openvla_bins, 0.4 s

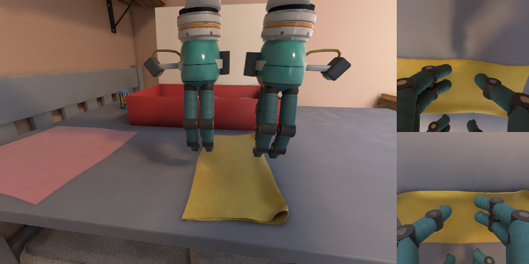R 107 16 286, -4 92 39, -14 38 -91, 30, tips 0 -24 146, 12 23 147, -12 23 147. L 9 8 301, 5 92 38, 14 -38 91, 30, tips 0 24 145, 12 -23 147, -12 -23 146. Base. Head 8 22. Camera 970, 0 -93 -37

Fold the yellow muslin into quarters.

128 138 134 128 128 130 60 128 128 128 128 128 128 128 128 128 131 139 131 128 128 128 60 128 128 128 128 128 128 128 128 128 128 128 128 128 128
